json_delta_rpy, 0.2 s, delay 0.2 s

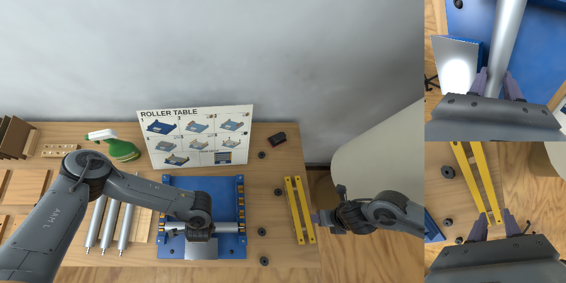R 229 -390 118, 0 0 -100, 0 -100 0, 36. L 200 42 59, 0 1 -100, 100 -1 0, 37. Base. Head 0 69. Camera 216 0 915, 36 0 -93, 0 -100 0

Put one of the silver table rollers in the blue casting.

{"left": {"position": {"x": -0.2, "y": 0.2, "z": 6.2}, "rotation": {"roll": -0.3, "pitch": 0.0, "yaw": 0.0}, "grip": 0.27}}
